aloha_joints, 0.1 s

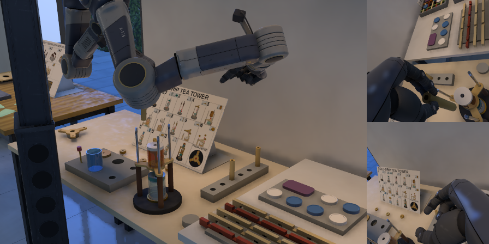R joints 78 51 -59 75 104 -106 -21, 383 -322 472, -44 63 -64, 82 57 0, 13, tips 15 27 124, 16 67 125, 6 43 74, -10 40 66, -21 39 59. L joints -34 -6 -41 126 -29 -92 36, 214 -59 382, 0 -1 -100, -87 50 -1, 8, tips 16 -34 124, 24 -56 125, 6 -60 125, -10 -42 56, -22 -42 51. Torso joints 811. Base. Camera -110 -1365 772, 31 89 -35, 94 -34 -2
[-0.601, -0.105, -0.723, 2.203, -0.509, -1.609, 0.626, 0.09, 0.016, -0.034, 0.124, 0.024, -0.056, 0.125, 0.006, -0.060, 0.125, -0.010, -0.042, 0.056, -0.022, -0.042, 0.051, 1.369, 0.890, -1.031, 1.304, 1.817, -1.841, -0.369, 0.14, 0.015, 0.027, 0.124, 0.016, 0.067, 0.125, 0.006, 0.043, 0.074, -0.010, 0.040, 0.066, -0.021, 0.039, 0.059, 0.811, 0.000, 0.000, 0.000]

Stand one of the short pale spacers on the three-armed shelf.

[-0.630, -0.170, -0.743, 2.201, -0.567, -1.576, 0.665, 0.00, 0.017, -0.047, 0.120, 0.022, -0.050, 0.123, 0.006, -0.052, 0.122, -0.010, -0.043, 0.056, -0.021, -0.042, 0.051, 1.367, 0.890, -1.031, 1.302, 1.817, -1.841, -0.370, 0.14, 0.015, 0.027, 0.124, 0.015, 0.066, 0.125, 0.006, 0.043, 0.074, -0.010, 0.040, 0.066, -0.021, 0.039, 0.059, 0.811, 0.000, 0.000, 0.000]
